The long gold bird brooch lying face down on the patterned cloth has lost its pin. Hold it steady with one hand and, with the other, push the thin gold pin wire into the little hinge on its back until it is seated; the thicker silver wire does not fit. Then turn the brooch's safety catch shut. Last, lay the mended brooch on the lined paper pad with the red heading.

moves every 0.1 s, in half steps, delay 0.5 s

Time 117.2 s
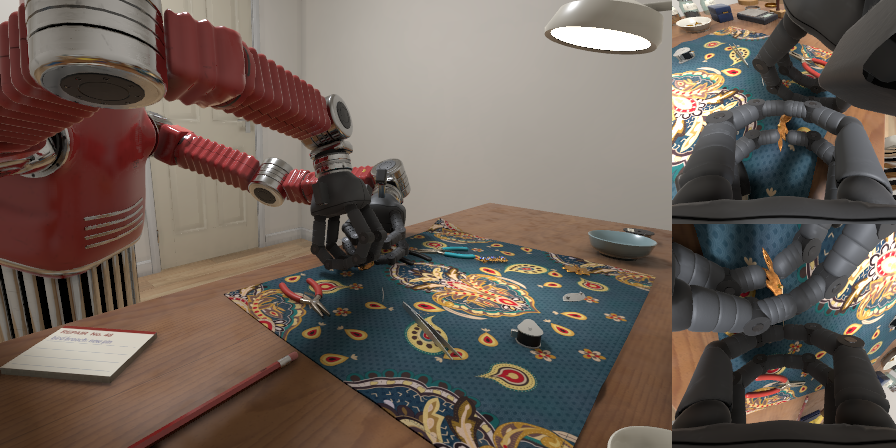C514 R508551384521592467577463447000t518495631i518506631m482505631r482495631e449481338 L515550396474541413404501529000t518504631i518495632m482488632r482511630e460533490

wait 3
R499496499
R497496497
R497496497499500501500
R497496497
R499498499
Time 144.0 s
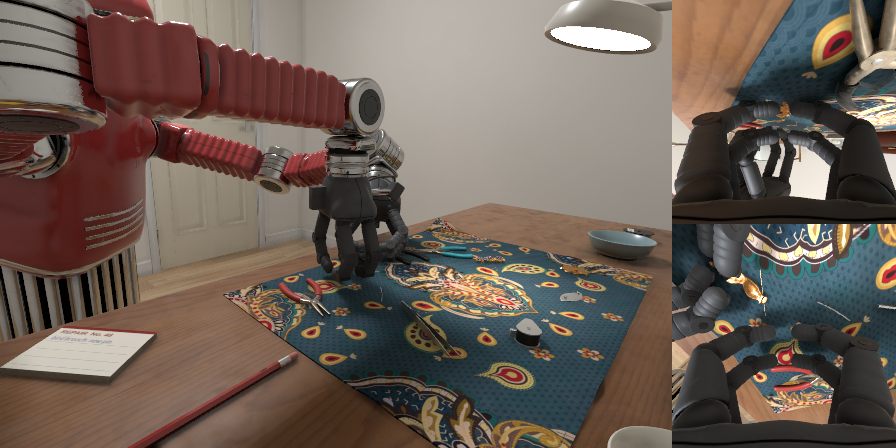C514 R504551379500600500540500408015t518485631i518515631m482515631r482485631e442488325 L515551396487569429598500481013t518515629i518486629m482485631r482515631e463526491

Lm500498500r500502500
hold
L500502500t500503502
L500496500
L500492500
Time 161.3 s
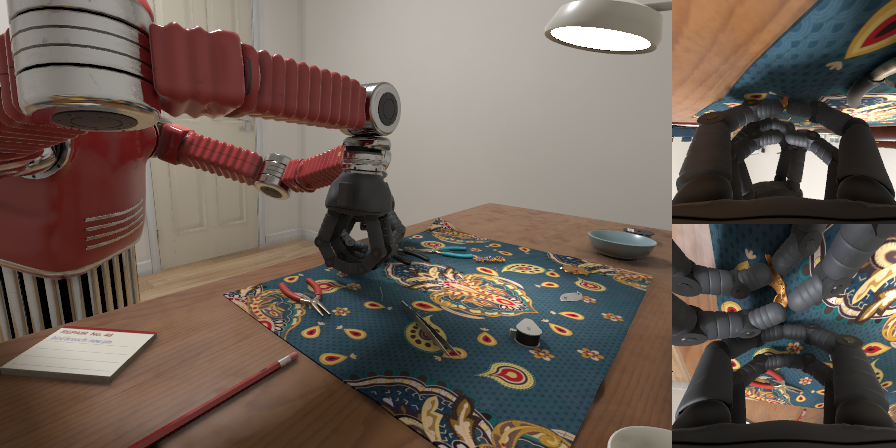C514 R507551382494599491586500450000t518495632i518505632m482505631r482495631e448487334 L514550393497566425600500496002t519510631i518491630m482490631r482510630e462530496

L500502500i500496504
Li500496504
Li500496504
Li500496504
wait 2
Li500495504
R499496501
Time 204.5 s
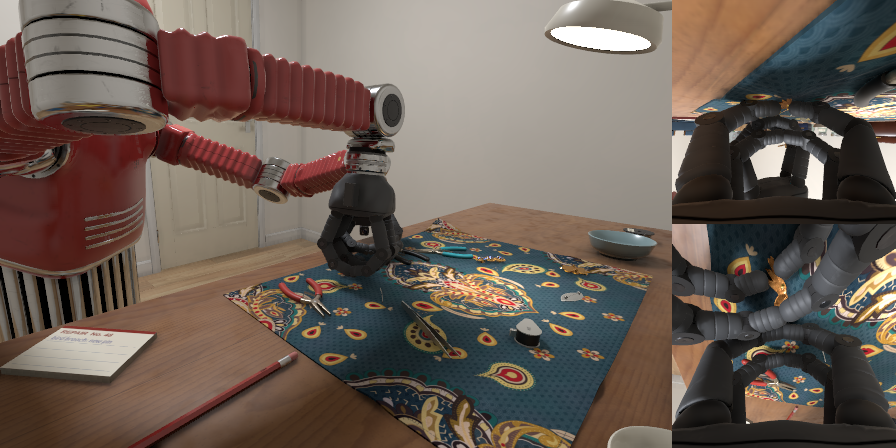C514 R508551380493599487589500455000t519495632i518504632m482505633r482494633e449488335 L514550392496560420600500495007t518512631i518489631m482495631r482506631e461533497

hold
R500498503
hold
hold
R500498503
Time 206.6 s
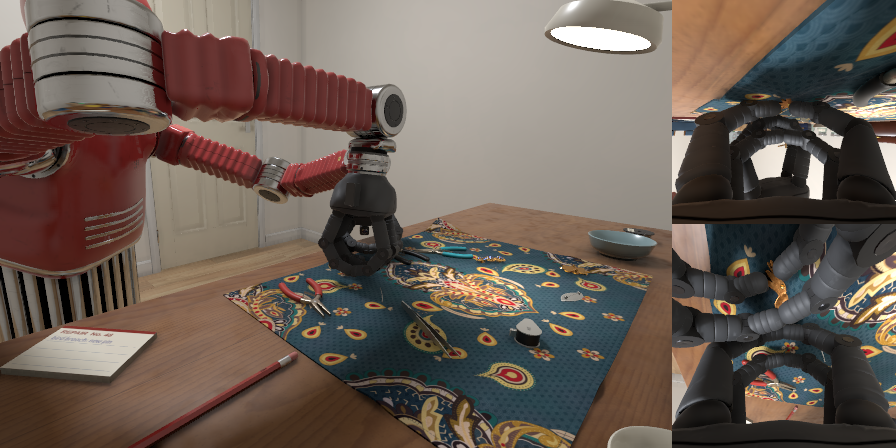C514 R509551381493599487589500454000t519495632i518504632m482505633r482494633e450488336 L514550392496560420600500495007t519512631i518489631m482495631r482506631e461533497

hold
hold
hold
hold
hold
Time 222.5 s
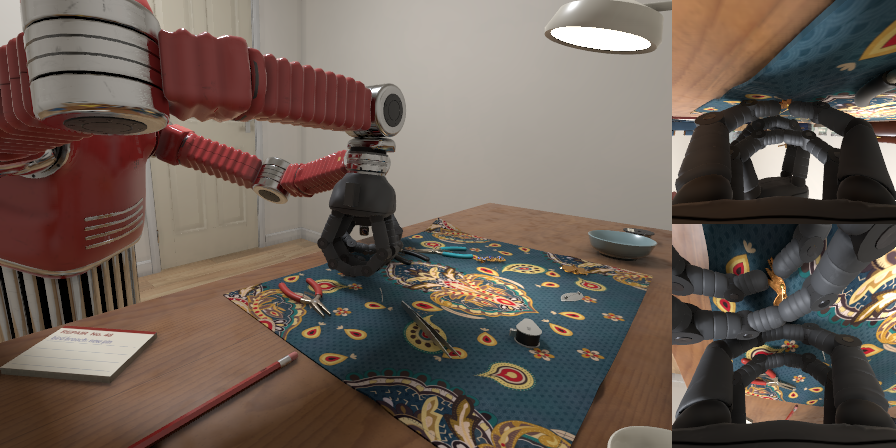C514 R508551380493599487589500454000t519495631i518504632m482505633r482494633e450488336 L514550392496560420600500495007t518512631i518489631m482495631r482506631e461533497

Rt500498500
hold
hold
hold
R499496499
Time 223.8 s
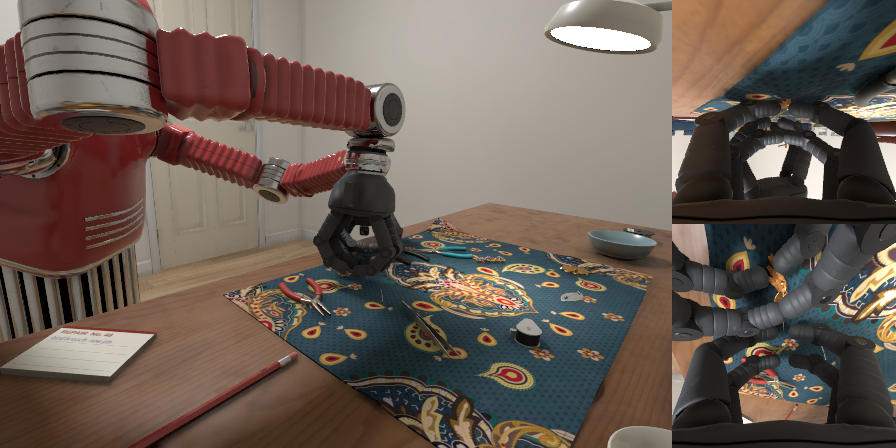C514 R508551379493599487589500455010t519487631i518513631m482512631r482488631e449487335 L514550392496560420600500495007t518512630i518489631m482495631r482506631e461533497

R492482486
R494488492
R496492496
hold
hold
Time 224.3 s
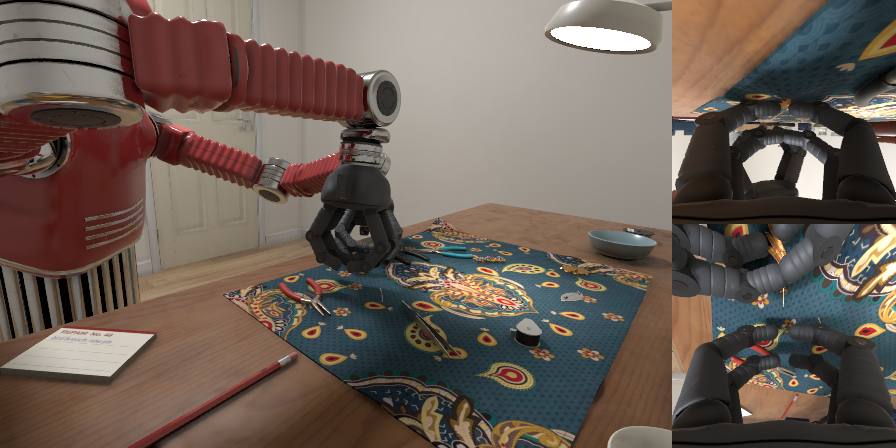C514 R505547374493599487589500454010t519487631i518513631m482512631r482488631e445486330 L514550392496560420600500495007t518512630i518489631m482495631r482506631e461533497

hold
R500496500504500499500e497496497
R500496500510500499500e494500492
R500494500516500499500
R500492500521500499500
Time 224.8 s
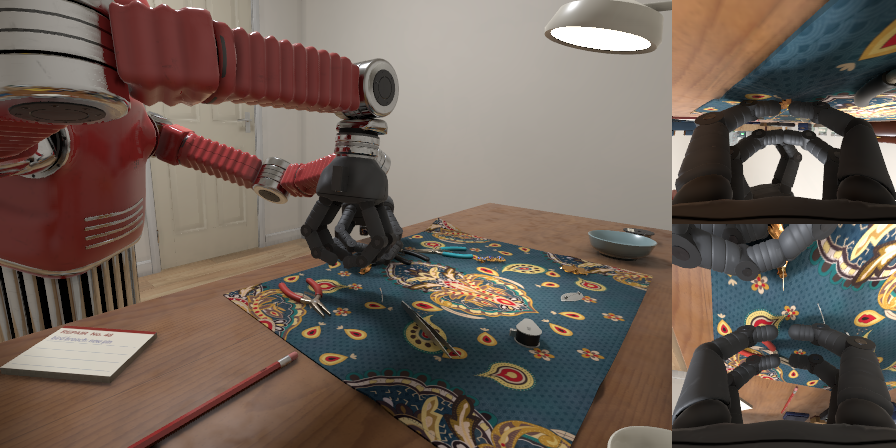C514 R504545372493599487589500455010t519487631i518513631m482512631r482488631e444485329 L514550392496560420600500495007t518512630i518489631m482495631r482506631e461533497

R500488500528500497500
R500490500531500497500
R500492500533500499500
R500492500533500499500
R501490501531500497500
R499492501531500497500
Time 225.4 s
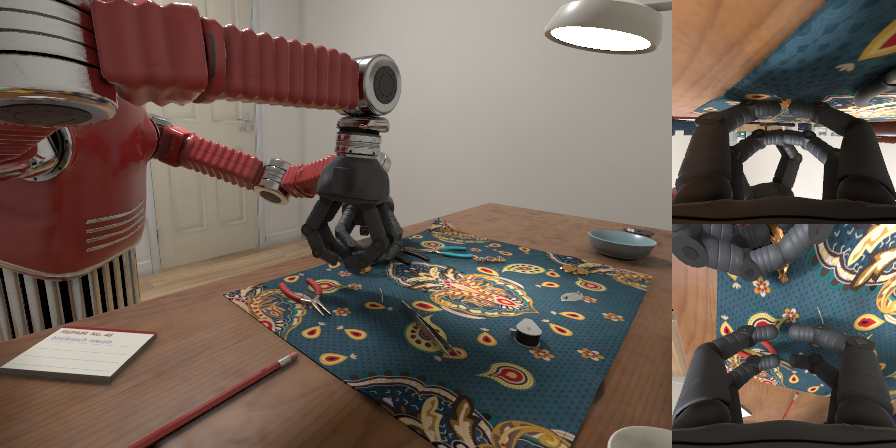C514 R504544373494600499589505455010t519487631i518513631m482512631r482488631e441487324 L514550392496560420600500495007t518512630i518489631m482495631r482506631e461534497

R499490501531500497500e477516477
R500492500531500497500
R501490501531500497500
R500496500533500499500
R501492501533498499500
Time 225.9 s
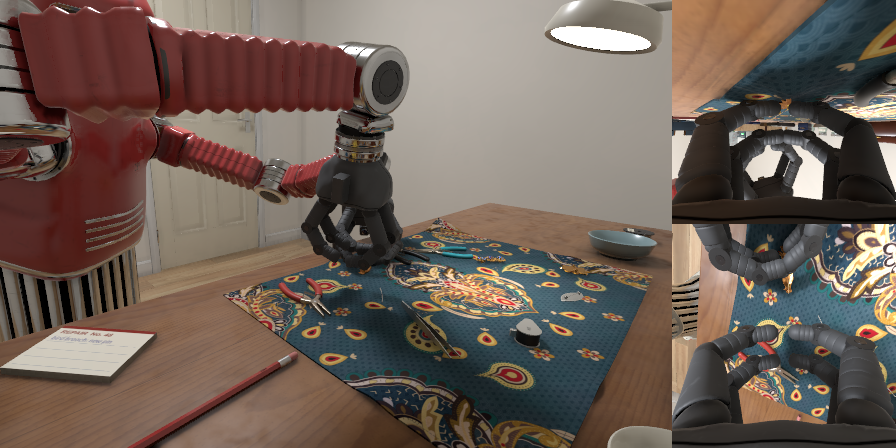C514 R505542374496596527589516458010t519487631i518513631m482512631r482488631e435493317 L514550392496560420600500495007t518512630i518489631m482495631r482506631e461534497

R500490500531500497500
R500492503531500497500
R499494501531500497500
R501494501530500499500
R501494501527500499500
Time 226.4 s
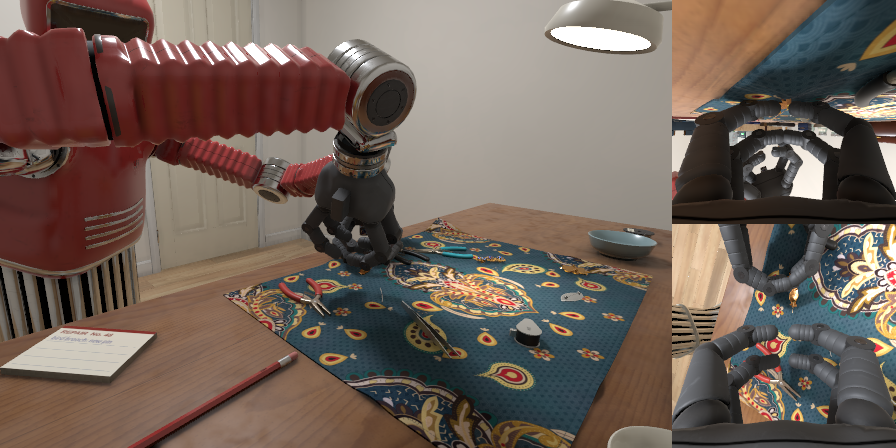C514 R505541375497585553590525464010t519487631i518513631m482512631r482488631e431498312 L514550392496560420600500495007t518512630i518489631m482495631r482506631e461533497

R499494501520500497500
R499494501513500499500
hold
hold
R497498500
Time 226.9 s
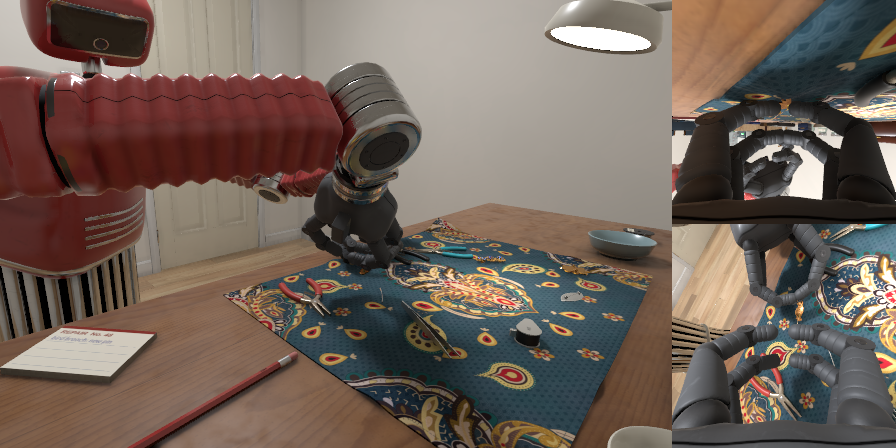C514 R506539376499568574590532472010t519487631i518513631m482512631r482488631e428505310 L514550392496560420600500495007t518512630i518489631m482495631r482506631e461533497

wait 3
Rt500503502i500499502m500499502r500500502
R500496500501500499500t500515506i500499511m500500511r500497512
Rt500532508i500501520m500501520r500503519
Rt500544500i500496519m500496520r500505519
R497498500t500539492i500495513m500495513r500504512
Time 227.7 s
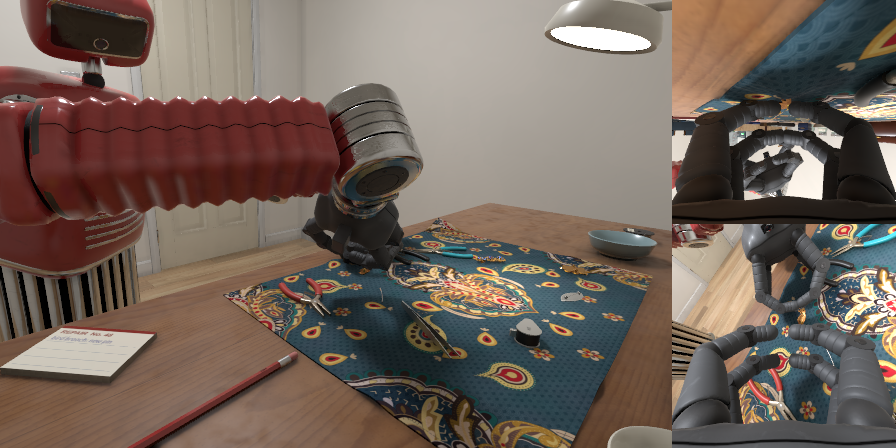C514 R506538376499562579591534475010t519487631i518513631m482512631r482488631e427506309 L514550392496560420600500495007t518512630i518489631m482495631r482506631e461533497

Rt500528488r500505505
Ri500483499r500504501
Rt499511492i500487499m500496499r500505499
Rt495505495i500472490m500492492r500509491
Rt488489501i500474475m500496475r500505476
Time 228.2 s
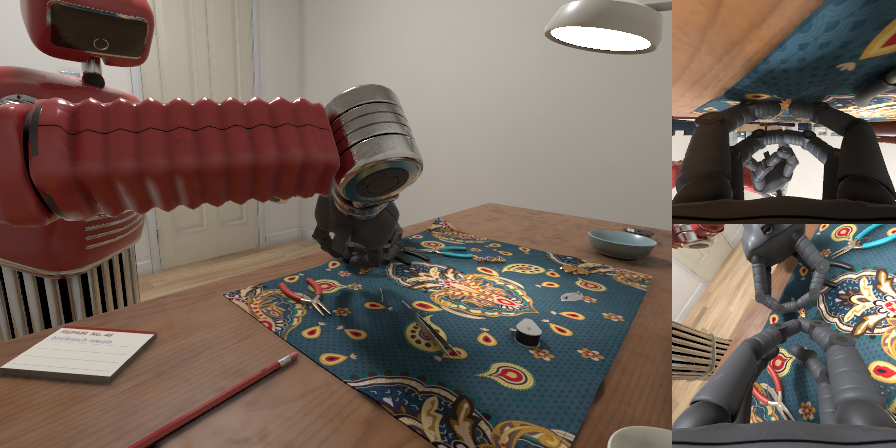C514 R506538376499561579591534475000t519520645i518528656m482514655r482487654e427506309 L514550392496560420600500495007t518512630i518489631m482495631r482506631e461533497

Rt484478503i500481458m500499460r500498460
Rt488480502i500487457m500504460r500494460
Rt495490500m500504477r500495477
Rt497495499r500500489
Ri500502497m500503497r500498497
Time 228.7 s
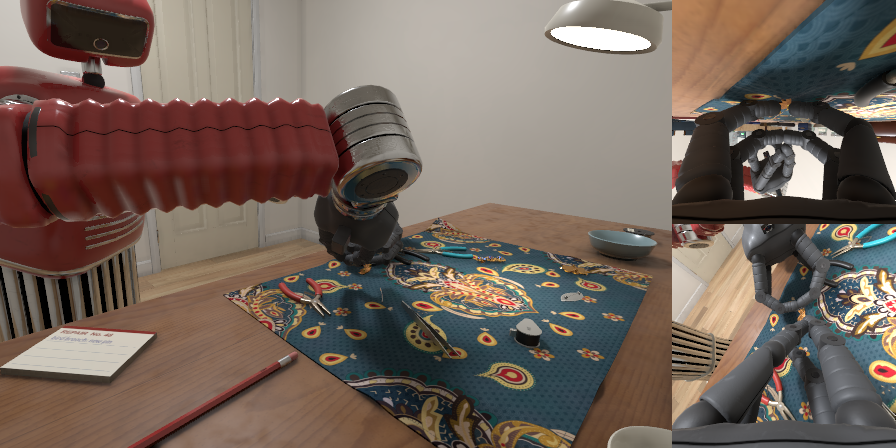C514 R506538376499561579591534475000t514519645i518526653m482506648r482494648e427506309 L514550392496560420600500495007t518512630i518489631m482495631r482506631e461533497

Ri500500498m500502497
R499498501499498499500t499500500m500501497
R500500506496496499500t500501500
R504504510494494497500t500502500
R506508514492490494500
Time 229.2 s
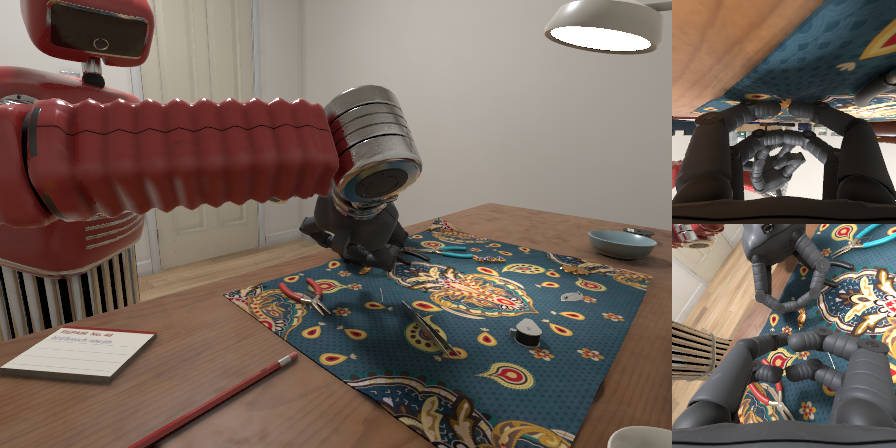C514 R506538376499561579591534475000t501499646i518512610m482510611r482491609e427506309 L514550392496560420600500495007t518512630i518489631m482495631r482506631e461533497

R507512518489486492500t500500501i500499499e523490517
R510512521487486490500
R511512520487486490500
R508514520487484490500
R506512520487486490500
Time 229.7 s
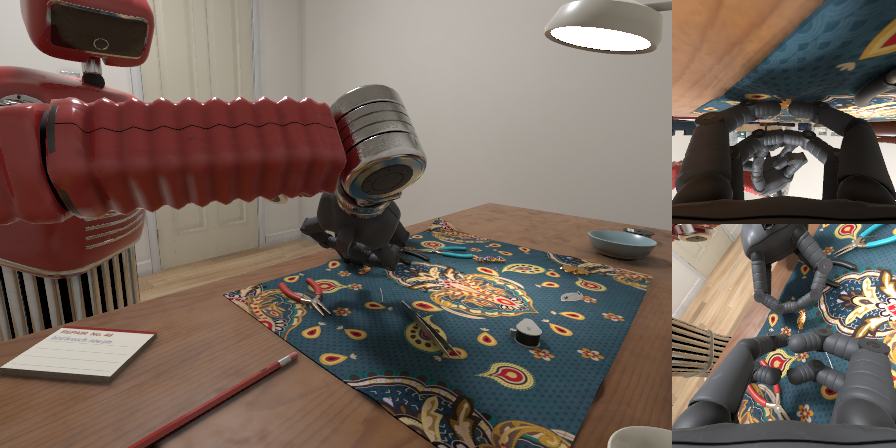C514 R507540377498563577592531477000t500500646i518512609m482511608r482489608e428506310 L514550392496560420600500495007t518512630i518489631m482495631r482506631e461533497

R506508517490490493500
R504508516493492496500
R506510514
R506510514499500499500
R504508513
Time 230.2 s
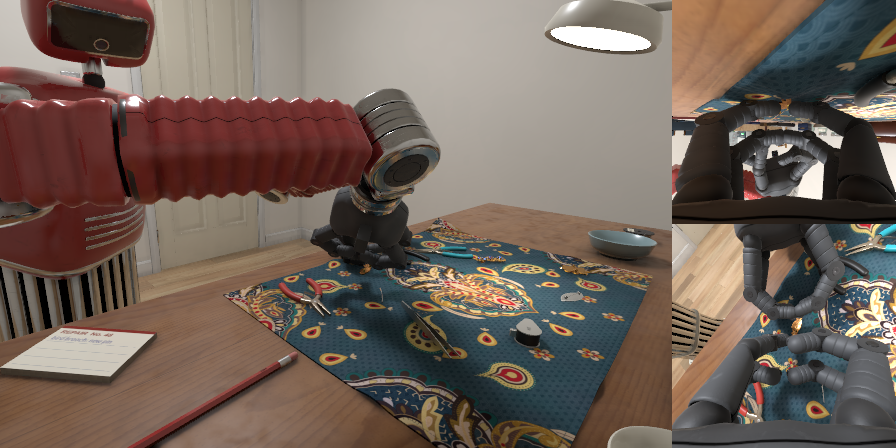C514 R509544382493572569597522487000t500500647i518511608m482511608r482489608e434504315 L514550392496560420600500495007t518512630i518489631m482495631r482506631e461533497

R501504510
hold
hold
hold
R500498500
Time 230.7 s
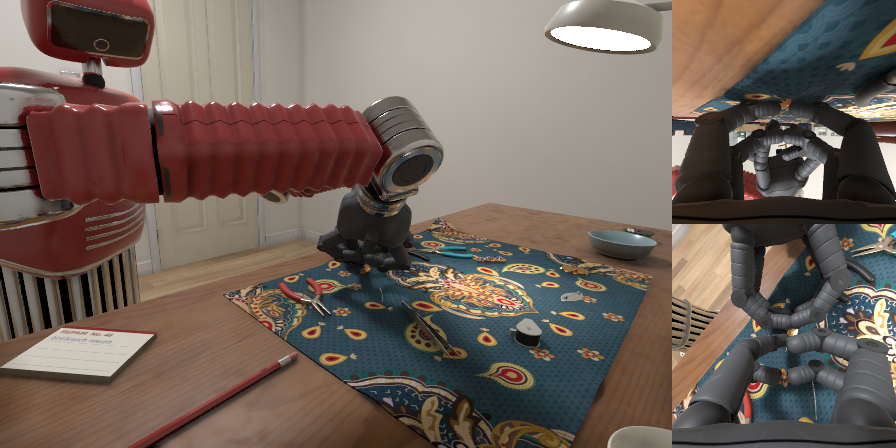C514 R511547386492575566598518490000t500500647i518511608m482511608r482489608e438505319 L514550392496560420600500495007t518512630i518489631m482495631r482506631e461533497

R499498501497502500500
R499498501496502499500
R499498501496502499500
hold
R499498501497502500500
R497498500496502499500
R497498500496502499500
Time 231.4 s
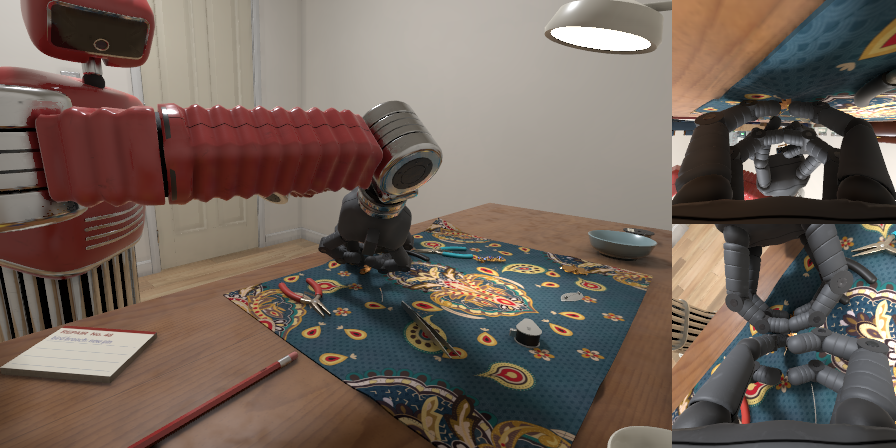C514 R511548387493576564598518489000t500500647i518511608m482511608r482489608e439504319 L514550392496560420600500495007t518512630i518489631m482495631r482506631e461533497

hold
hold
hold
hold
hold
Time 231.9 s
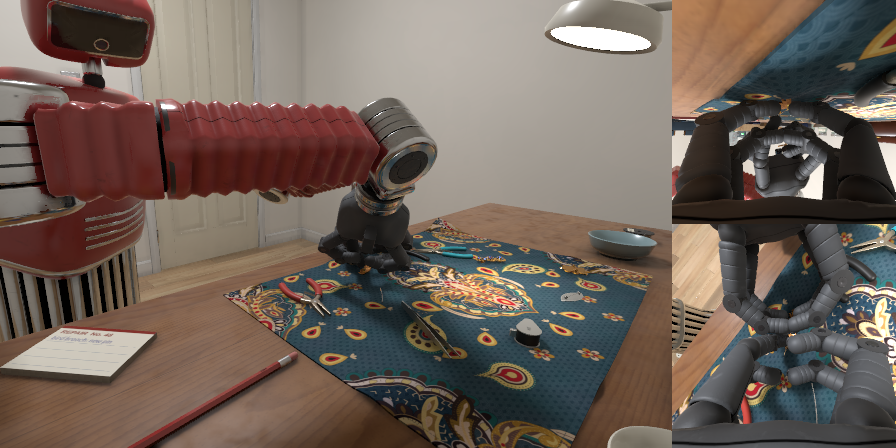C514 R511549387495578562598517487000t500500647i518511608m482511608r482489608e438504319 L514550392496560420600500495007t518512630i518489631m482495631r482506631e461533497

hold
hold
R500498500
hold
R500500500
hold
R501498499
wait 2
R497498500
hold
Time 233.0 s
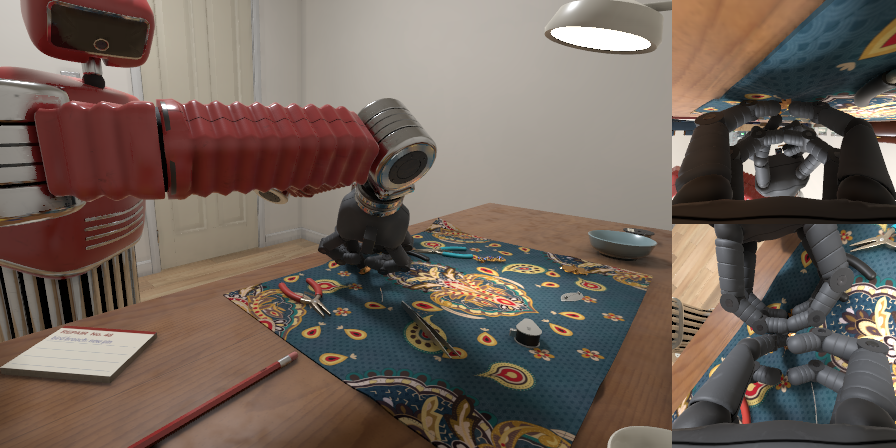C514 R511549387495578562598517487000t500500647i518511608m482511608r482489608e438504319 L514550392496560420600500495007t518512630i518489631m482495631r482506631e461533497

hold
hold
Rt500501500
hold
R500498500
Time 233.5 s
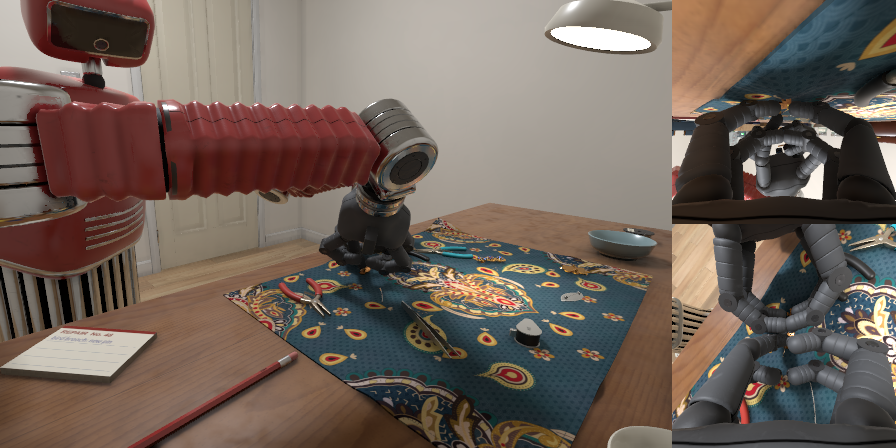C514 R512549387495578562598517487000t500500647i518511608m482511608r482489608e438504319 L514550392496560420600500495007t518512630i518489631m482495631r482506631e461533497

R500500500
hold
hold
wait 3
Rt499500499
hold
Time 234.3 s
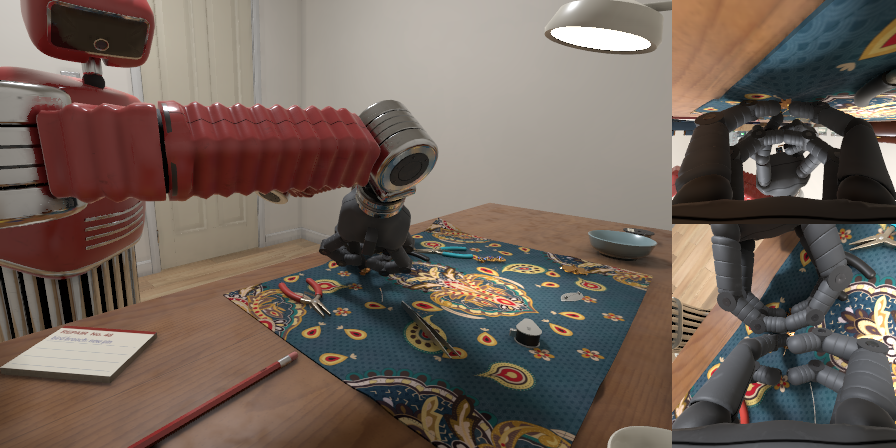C514 R512549387495578562598517487000t500500647i518511608m482511608r482489608e439504319 L514550392496560420600500495007t518512630i518489631m482495631r482506631e461533497

hold
Rt499500500 Lt500492496i500513492m500515491r500486491
Lt500491495i500514491m500516490r500485490
Rt500501500 Lr500484490
Rt500503499 Li500515491
Rt501500500
hold
Rt500498500
Rt500500499
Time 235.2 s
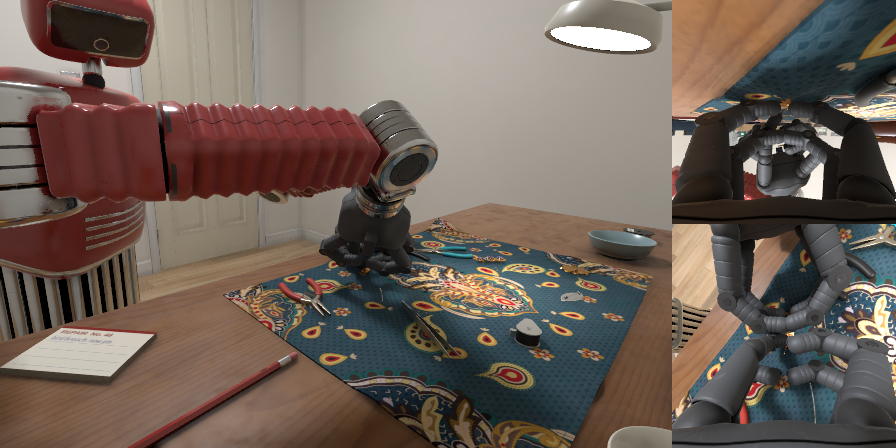C514 R512549387495578562598517487000t499499647i518511608m482511608r482489608e439504319 L514550392496560420600500495007t519511630i518489631m482495631r482505631e461533497

Rt500501499
Rt500502499
hold
R500498500501498501500
R501498499501496501500
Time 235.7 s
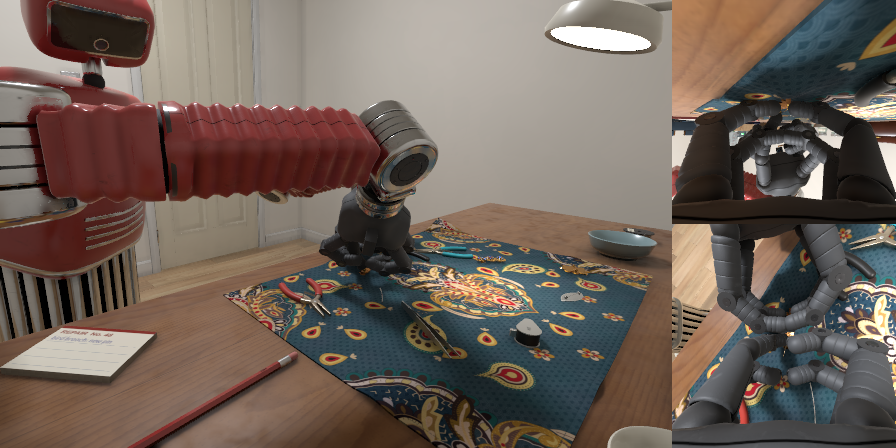C514 R512549387495578562598517487000t500498647i518511608m482511608r482489608e439504319 L514550392496560420600500495007t519511630i518489631m482495631r482505631e461533497

R501498499501496501500
R503498497501496501500t500502500
R504500499501494501500
R504500499501494504500
R501500499501496504500
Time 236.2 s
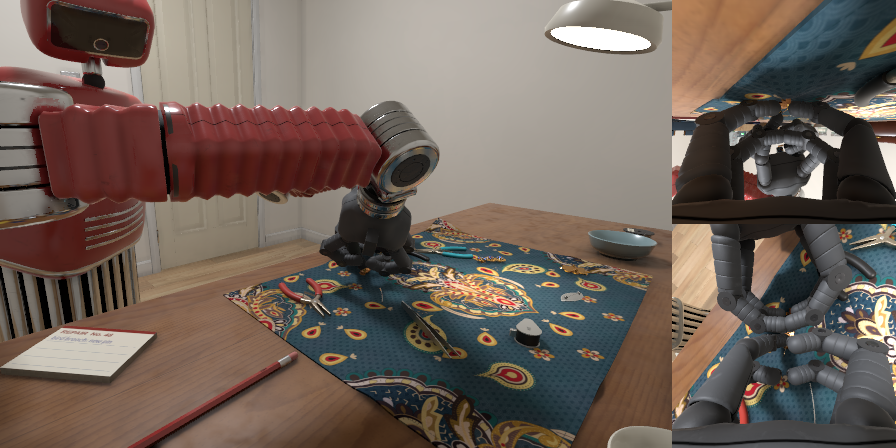C514 R512550387494578563598517488000t500500646i518511608m482511608r482489608e439504320 L514550392496560420600500495006t519511630i518489631m482495631r482505631e461533497

R501500499500496503500t499501500
hold
hold
hold
hold
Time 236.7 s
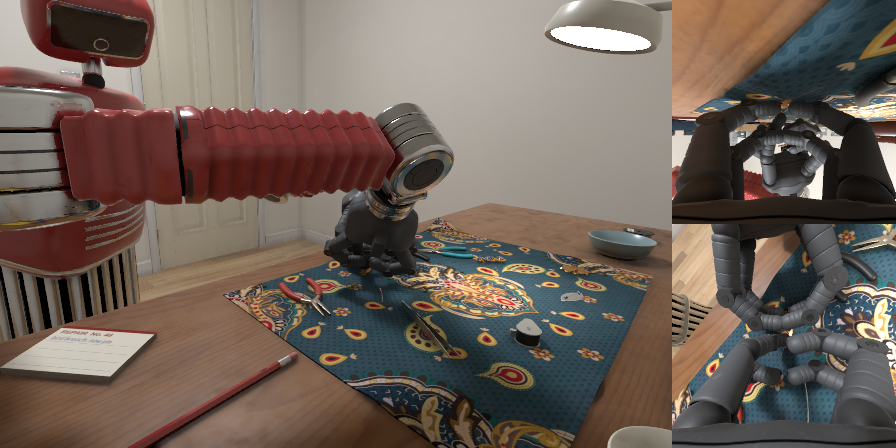C514 R513549386489577563598520493000t501501646i518511608m482511608r482489608e441505322 L514550392496560420600500495006t519511631i518489631m482495631r482505631e461533497

hold
R501500499501498501500
R503500497501496501500t499500499
R503498497501492504500
R504498496501492504500t499499500
R506498497503490503500t499501500
R504498499501490501500t500500499 Lt500494496i500510494r500484490
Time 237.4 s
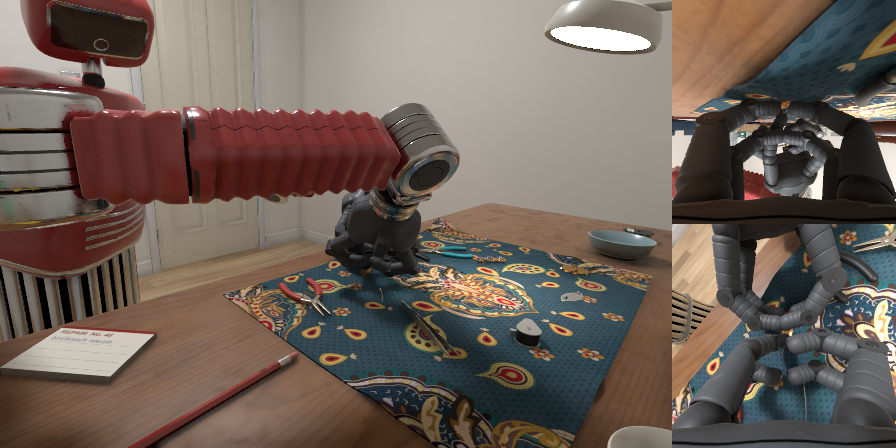C514 R513549386488577563598520494000t500501647i518511608m482511608r482489608e442505323 L514550392496560420600500495006t519511631i518489631m482495631r482505631e461533497

R504500499501492501500t500501499
R504500499501494501500t501500499 Lt500494497m500516490
R501500499t501498500
hold
hold
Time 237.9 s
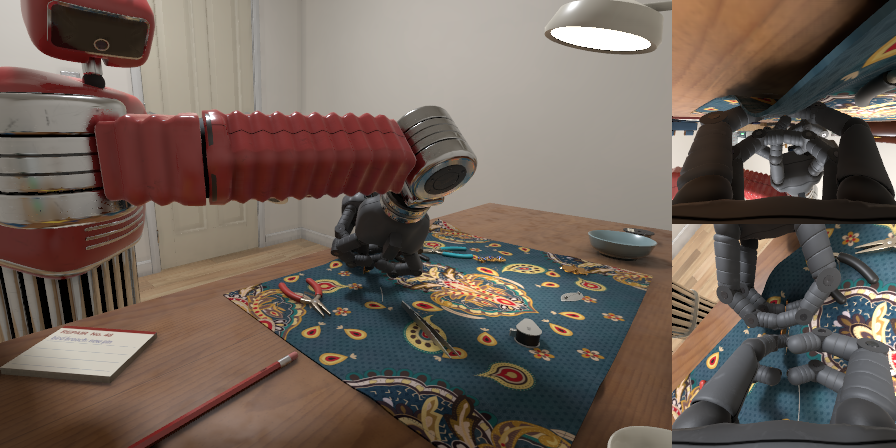C514 R514549386481575564597523501000t499502646i518511608m482511608r482489608e446506328 L514550392496560420600500495000t519508629i518494628m482495631r482505631e461533497

hold
Rt501499500
Rt501500500
Rt500498501
Rt499498502
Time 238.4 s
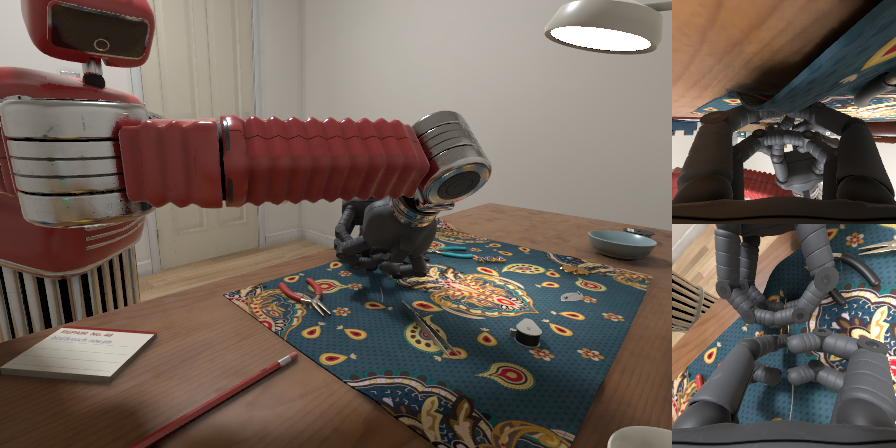C514 R515549385478574564597524505000t501502645i518511608m482511608r482489608e448506330 L514550392496560420600500495000t519508629i518494628m482495631r482505631e461533497

hold
hold
Rt500500501
Rt500499501
Rt499498501
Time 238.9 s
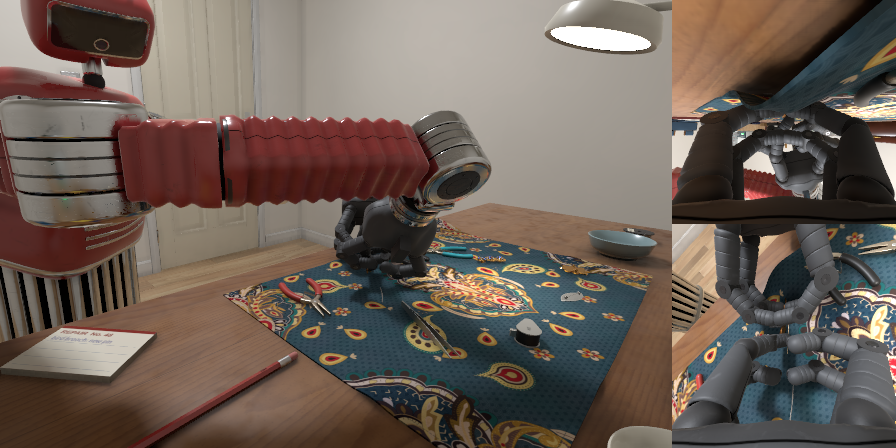C514 R515549385478574564597524505000t501501645i518511608m482511608r482489608e448506330 L514550392496560420600500495000t519508629i518494628m482495631r482505631e461533497

hold
hold
Rt499497502
hold
hold
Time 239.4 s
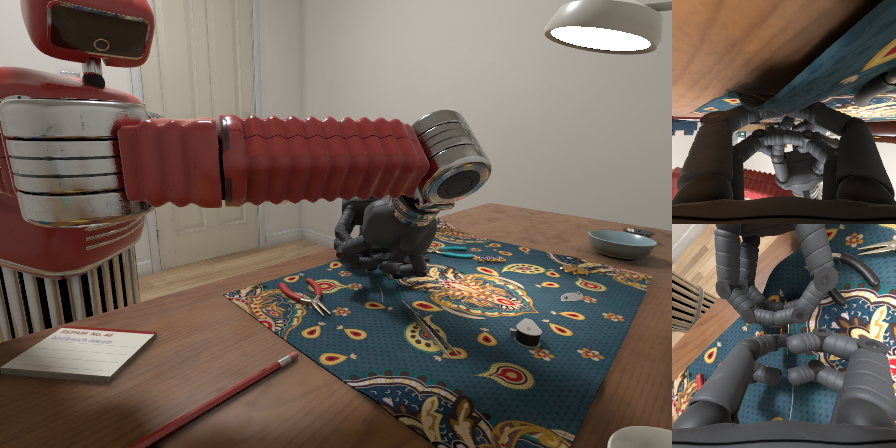C514 R515549385478574564597524505000t501502646i518511608m482511608r482489608e448506330 L514550392496560420600500495000t519508629i518494628m482495631r482505631e461533497

Rt500497501
hold
hold
Rt500496501
hold
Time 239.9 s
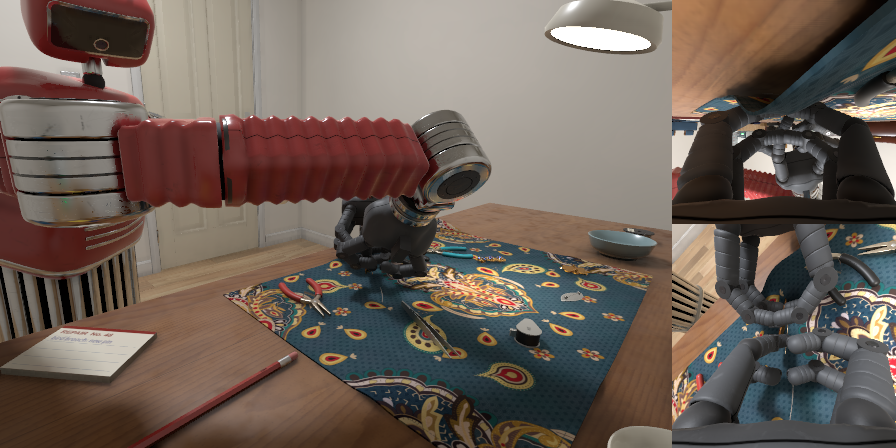C514 R515549385479574564597524505000t500501647i518511608m482511608r482489608e448506330 L514550392496560420600500495000t519508629i518494628m482495631r482505631e461533497

Rt500496502
hold
hold
hold
hold
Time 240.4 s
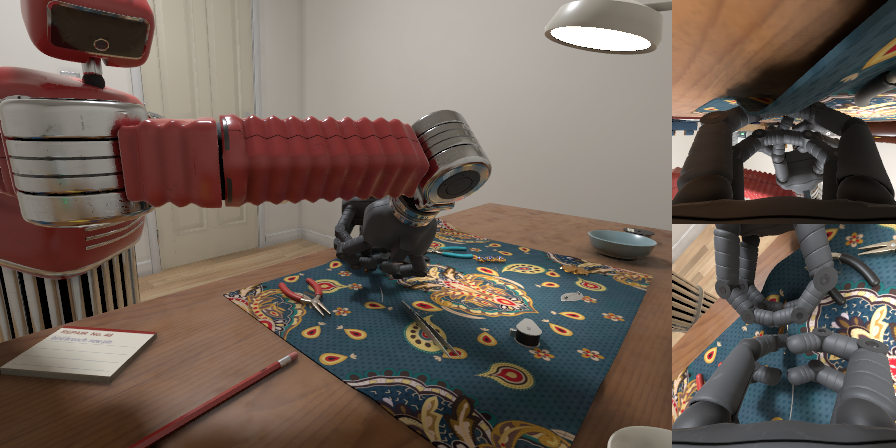C514 R515549385478574564597524505000t500501646i518511608m482511608r482489608e448506330 L514550392496560420600500495000t519508629i518494628m482495631r482505631e461533497

hold
hold
Rt501497501
hold
hold
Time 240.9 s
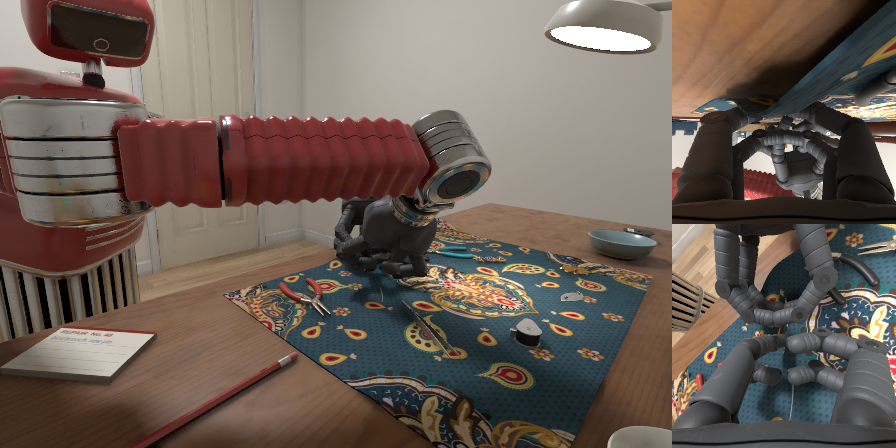C514 R515549385478574564597524505000t500500647i518511608m482511608r482489608e448506330 L514550392496560420600500495000t519508629i518494628m482495631r482505631e461533497

hold
hold
Rt500498501
Rt499498501
hold
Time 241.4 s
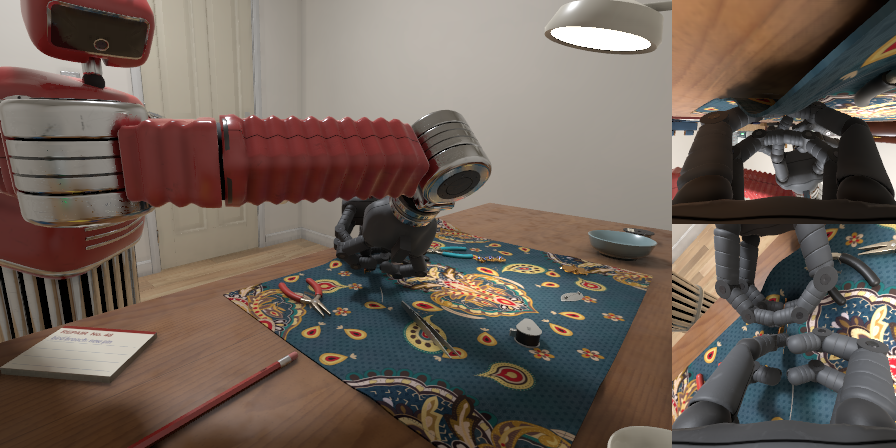C514 R515549385478574564597524505000t501500647i518511608m482511608r482489608e448506330 L514550392496560420600500495000t519508629i518494628m482495631r482505631e461533497

hold
hold
hold
hold
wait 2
Rt500498501
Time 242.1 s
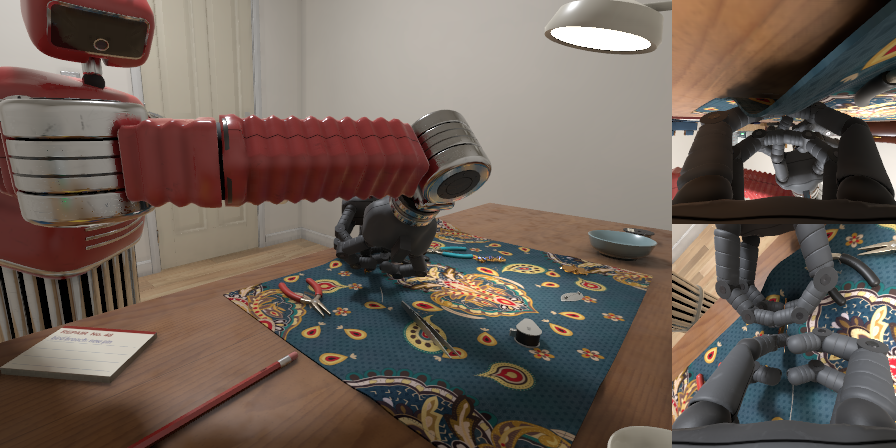C514 R515549385478574564597524505000t500500647i518511608m482511608r482489608e448506330 L514550392496560420600500495000t519508629i518494628m482495631r482505631e461533497

hold
hold
hold
hold
hold
Rt499498501
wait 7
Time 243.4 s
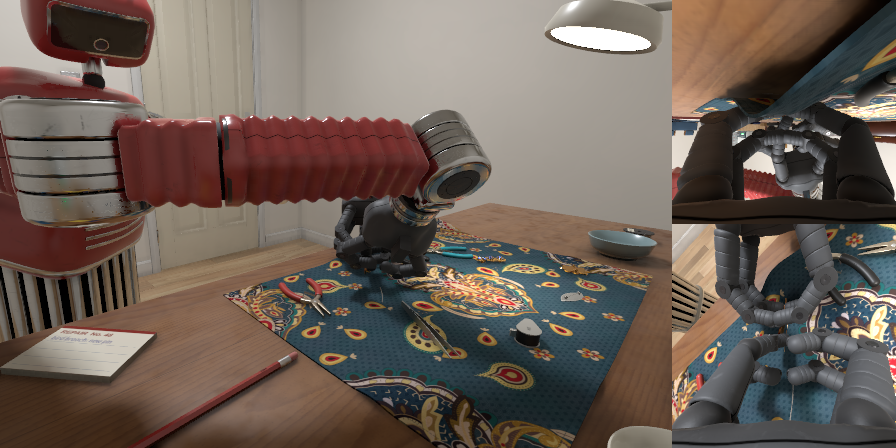C514 R515549385478574564597524505000t500500647i518511608m482511608r482489608e448506330 L514550392496560420600500495000t519508629i518494628m482495631r482505631e461533497

Rt500497501
hold
hold
hold
hold
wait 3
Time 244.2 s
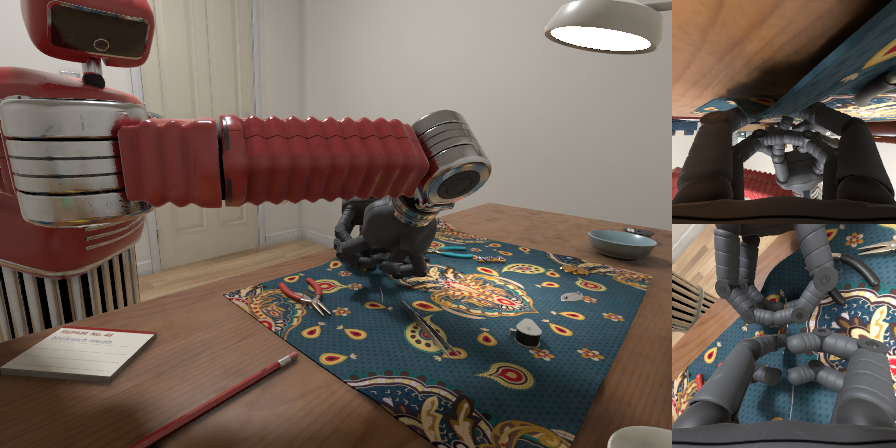C514 R515549385478574564597524505000t500500647i518511608m482511608r482489608e448506330 L514550392496560420600500495000t519508629i518494628m482495631r482505631e461533497

Rt500497502
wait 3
Rt501497501
hold
hold
Rt500497501
hold
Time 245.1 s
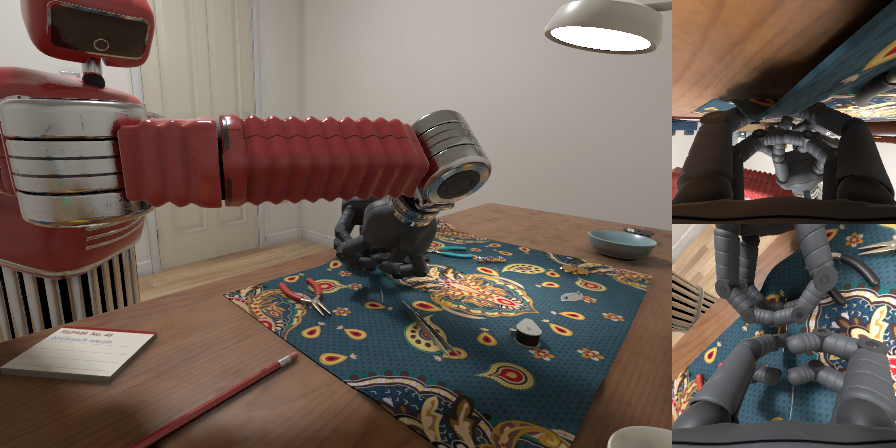C514 R515549385478574564597524505000t500500647i518511608m482511608r482489608e448506330 L514550392496560420600500495000t519508629i518494628m482495631r482505631e461533497

hold
hold
Rt499498501
hold
hold
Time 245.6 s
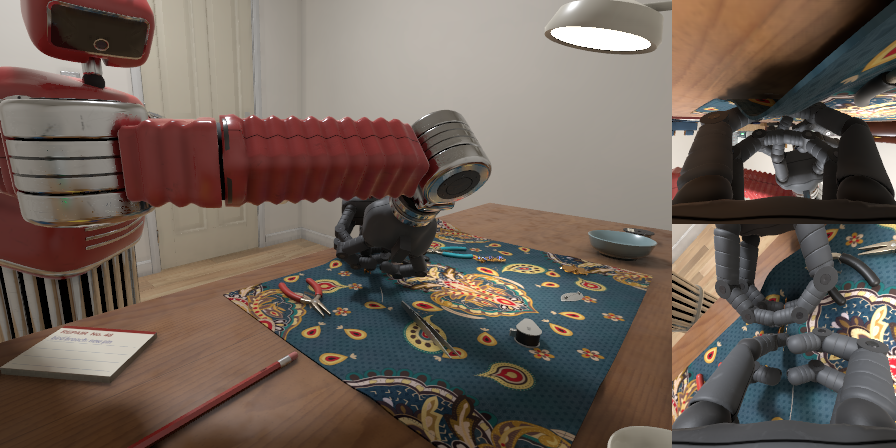C514 R515549385478574564597524505000t501500647i518511608m482511608r482489608e448506330 L514550392496560420600500495000t519508629i518494628m482495631r482505631e461533497

hold
Rt499497500
hold
Rt499496501
Rt500499501
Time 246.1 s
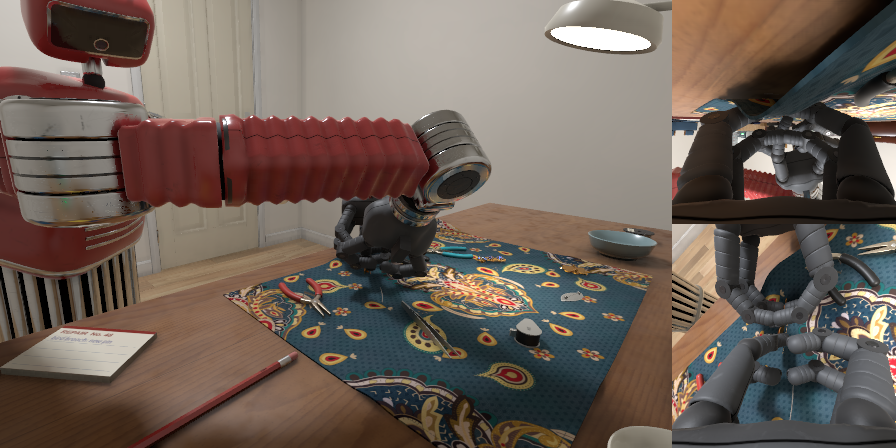C514 R515549385478574564597524505000t500500647i518511608m482511608r482489608e448506330 L514550392496560420600500495000t519508629i518494628m482495631r482505631e461533497

Rt501500500
Rt501499500
Rt501497501
Rt500497501
hold
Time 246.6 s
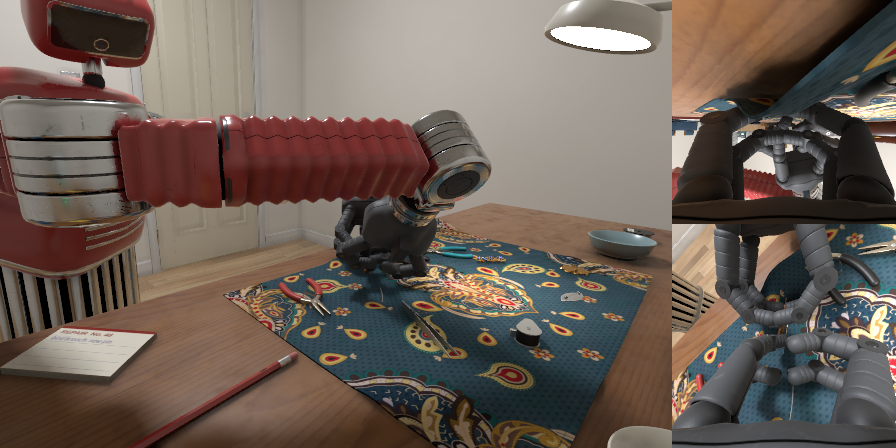C514 R515549385478574564597524505000t500499646i518511608m482511608r482489608e448506330 L514550392496560420600500495000t519508629i518494628m482495631r482505631e461533497

hold
hold
Rt500499501
hold
hold
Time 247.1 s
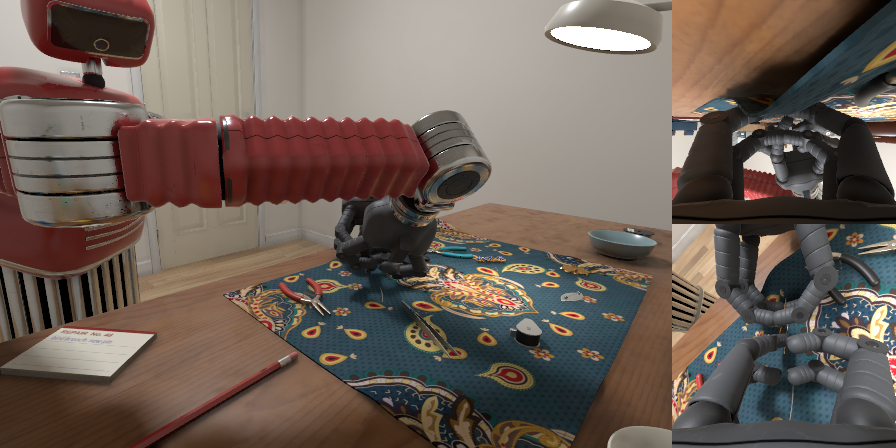C514 R515549385478574564597524505000t501500646i518511608m482511608r482489608e448506330 L514550392496560420600500495000t519508629i518494628m482495631r482505631e461533497

hold
hold
hold
hold
hold
Rt499498501
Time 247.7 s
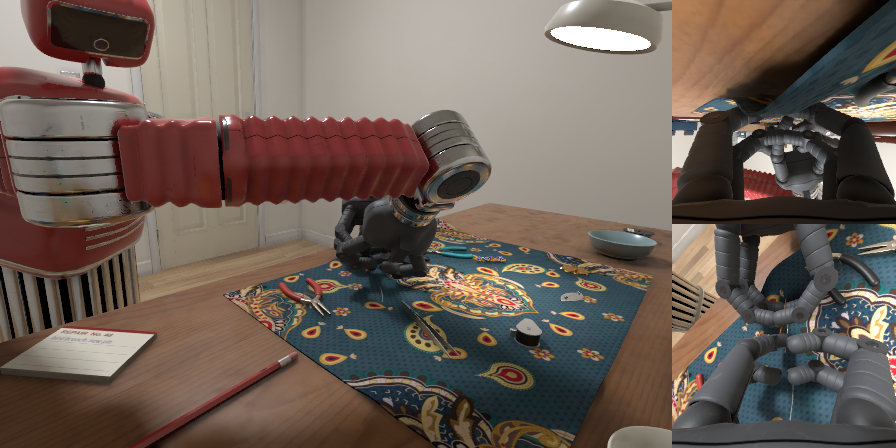C514 R515549385478574564597524505000t501501646i518511608m482511608r482489608e448506330 L514550392496560420600500495000t519508629i518494628m482495631r482505631e461533497

hold
hold
hold
Rt500498501
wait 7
Rt500497502
hold
hold
hold
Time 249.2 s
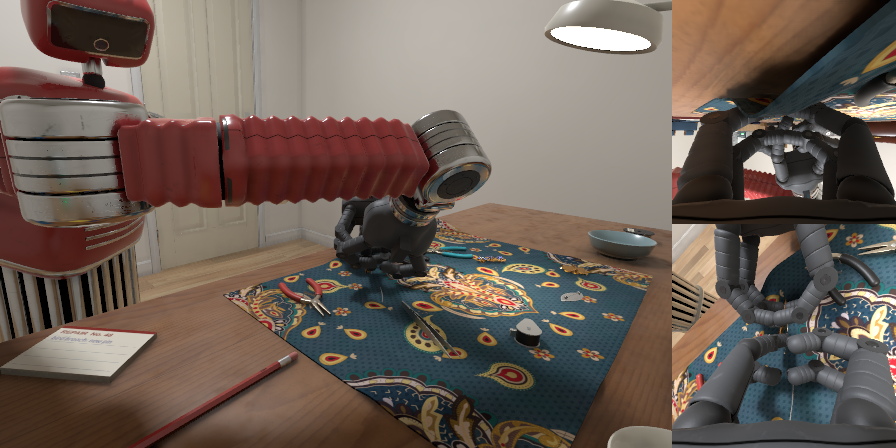C514 R515549385478574564597524505000t500501646i518511608m482511608r482489608e448506330 L514550392496560420600500495000t519508629i518494628m482495631r482505631e461533497

hold
hold
hold
hold
Rt500497501
hold
hold
hold
Rt499497501
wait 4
Rt500497501
hold
hold
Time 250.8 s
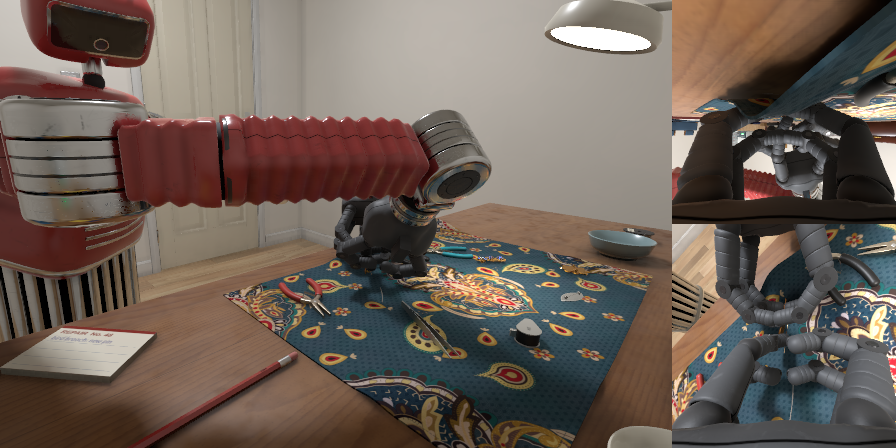C514 R515549385478574564597524505000t500500647i518511608m482511608r482489608e448506330 L514550392496560420600500495000t519508629i518494628m482495631r482505631e461533497

hold
hold
hold
hold
hold
hold
Rt500498501
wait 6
Rt500498501
hold
hold
hold
hold
